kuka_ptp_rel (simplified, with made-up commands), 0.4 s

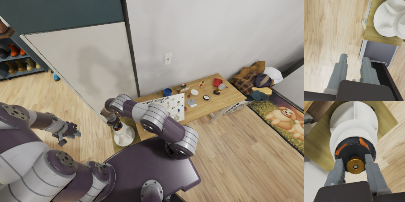R joints -41 60 27 58 0 35 165, 424 129 136, 0 0 -100, -83 56 0, 37. L joints 28 11 40 98 0 30 -28, 365 353 297, 0 0 -100, 0 -100 0, 26. Torso joints 866. Base. Camera 10 -24 951, 53 -21 -82, -37 -93 0

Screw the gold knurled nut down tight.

R: PTP_REL {A1 0.18, A2 0.12, A3 -0.05, A4 -0.17, A5 0.46, A6 0.07, A7 -35.15}
